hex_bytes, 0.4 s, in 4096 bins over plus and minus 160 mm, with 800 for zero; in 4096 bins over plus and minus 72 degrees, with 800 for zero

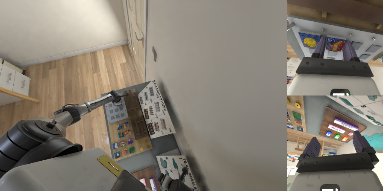R 128 717 -244, -17 98 -13, 79 6 -61, 94. L -226 938 294, 0 100 0, 29 0 -96, 50. Base. Camera 1794, 0 93 36, 100 0 0

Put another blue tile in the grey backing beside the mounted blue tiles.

80080080080080080000082BB0463A7EF80653876B800800800
